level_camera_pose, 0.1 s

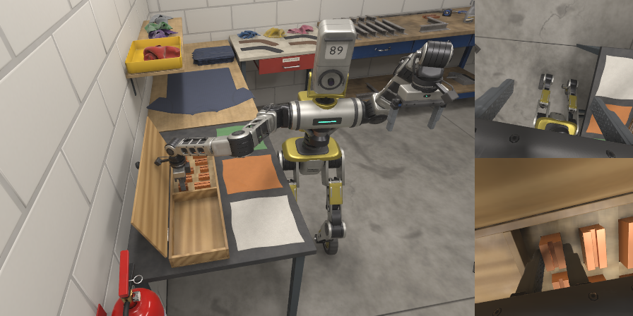R -286 916 981, 0 100 1, -16 -1 99, 28. L 481 505 759, 0 100 0, -100 0 -2, 110. Base. Camera 1793, -3 62 78, 100 5 0
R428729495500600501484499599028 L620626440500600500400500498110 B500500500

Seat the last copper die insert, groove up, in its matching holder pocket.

R428730495500600501484499599000
